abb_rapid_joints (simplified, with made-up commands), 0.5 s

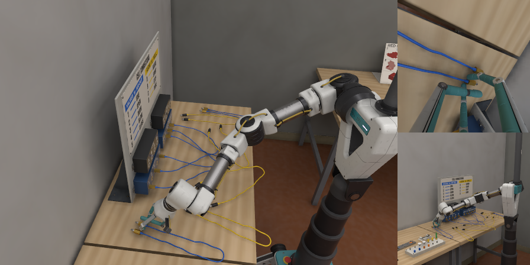R joints 70 -4 -97 48 46 -69 89, 784 39 8, 46 -19 -87, 80 -34 50, 35, tips 0 41 169, 13 8 200, -14 7 199. Torso joints 450. Base. Camera 662 789 1052, -7 -79 -61, -100 7 3
MoveAbsJ [69.8,-4.4,-97.1,48.1,46.0,-69.2,89.4], v10, fine, tool0;
g_MoveTo 35.1;
Set_thumb [0.0,40.7,169.4];
Set_index [13.4,7.7,199.6];
Set_middle [-13.7,7.5,199.3];
Set_torso [449.5];
Set_base [0.0,0.0,0.0];

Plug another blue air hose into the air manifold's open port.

MoveAbsJ [69.8,-4.4,-97.1,48.0,46.0,-69.1,89.3], v10, fine, tool0;
g_MoveTo 15.4;
Set_thumb [0.0,41.2,169.7];
Set_index [-2.3,-1.4,195.4];
Set_middle [-0.7,0.5,196.3];
Set_base [0.0,0.1,0.0];
